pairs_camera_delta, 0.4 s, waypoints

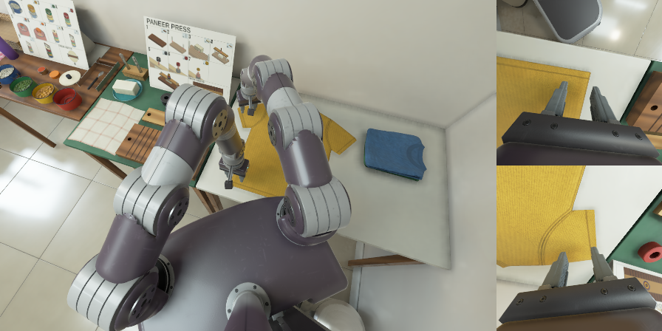R -1 -256 1018, -4 24 97, -97 22 -10, 44. L -48 39 870, 0 43 90, -94 -30 14, 44. Base. Camera 869, 0 -43 -90

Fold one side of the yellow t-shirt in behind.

R: position x=-1 y=+0 z=+0 rotation rx=+0.0 ry=-0.4 rz=+0.3 | L: position x=+14 y=-1 z=+1 rotation rx=+0.1 ry=+0.2 rz=-0.2 | base forward=+0 left=+0 turn_left=+0.1
